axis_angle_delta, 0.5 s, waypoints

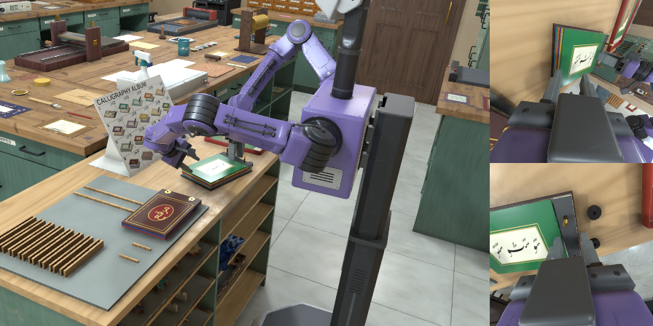R 437 -226 845, 0 1 -100, -34 -94 -1, 37. L 520 1 888, -26 -70 -67, -23 -62 75, 38. Base. Camera -96 1331 1614, 27 -86 -44, -94 -34 8

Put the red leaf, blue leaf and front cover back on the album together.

right position: 1.0 5.5 4.4; rotation: 0.01 -0.04 1.00 18.3; gripper: 2.9
left position: -0.4 8.4 0.5; rotation: 0.31 -0.53 -0.79 18.9; gripper: 4.6
base: 0.0 0.0 0.0
